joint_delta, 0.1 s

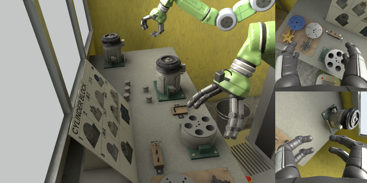R joints 34 -12 54 80 145 109 154, 515 -486 200, 45 -30 -84, 61 -58 54, 40, tips 18 -28 131, 18 28 131, -18 28 131, -18 -28 131. L joints 10 -6 43 89 143 113 -125, 592 288 199, 54 9 -84, 21 -98 3, 126, tips 18 74 147, 18 -74 147, -18 -74 147, -18 74 147. Torso joints 776. Base. Camera 899 690 637, -19 -80 -57, -96 29 -8

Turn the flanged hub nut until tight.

done
